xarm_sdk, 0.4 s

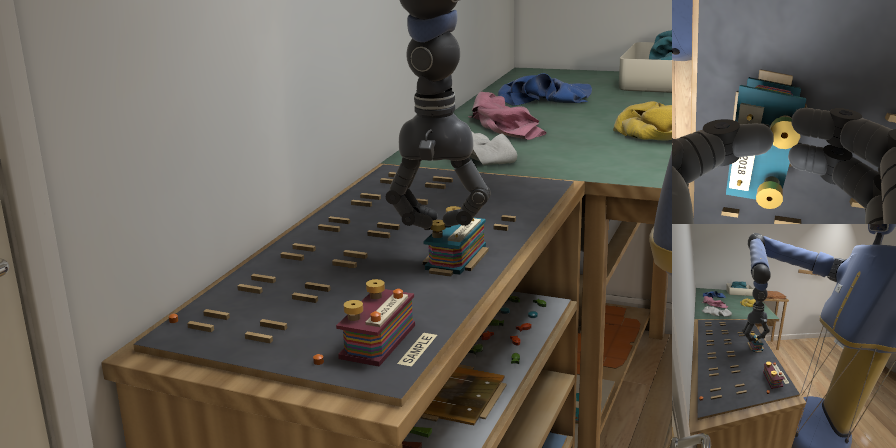R 578 -59 80, 0 0 -100, 94 33 0, 12, tips 0 -20 158, 15 15 160, -15 15 161. Base. Camera -189 1099 617, 60 -72 -36, -78 -62 -6
arm.set_servo_cartesian([577.7, -58.8, 80.0, -179.9, 0.0, 109.4])
arm.set_gripper_position(67)
arm.move_thumb(0.0, -19.6, 158.0)
arm.move_index(15.2, 15.0, 160.0)
arm.move_middle(-15.2, 14.8, 160.6)
base.move(0.0, 0.0, 0.0)

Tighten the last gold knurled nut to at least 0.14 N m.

arm.set_servo_cartesian([577.5, -58.4, 79.6, -179.8, -0.2, 137.8])
arm.set_gripper_position(138)
arm.move_thumb(0.0, -24.6, 157.9)
arm.move_index(15.2, 22.1, 159.9)
arm.move_middle(-15.2, 22.8, 160.5)
